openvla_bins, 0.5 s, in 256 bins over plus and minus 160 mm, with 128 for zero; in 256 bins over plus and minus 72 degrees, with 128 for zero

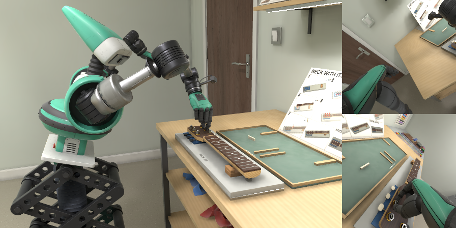R 138 50 1266, 6 97 25, 36 21 -91, 3, tips 14 33 125, 16 57 126, 6 45 62, -10 43 56, -22 41 51. L -74 -173 1543, 5 97 25, -96 11 -24, 96, tips 15 12 123, 21 -106 124, 4 -106 125, -13 -107 122, -28 -104 102. Base. Camera 432, -5 -97 -25

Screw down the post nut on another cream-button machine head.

129 127 128 127 109 123 27 126 118 130 127 137 129 128 128 128 128 127 128 128 128 128 128 128 128 128 128 128 255 128 128 128 128 128 128 128 128 128 128 128 128 128 128 128 128 128 128
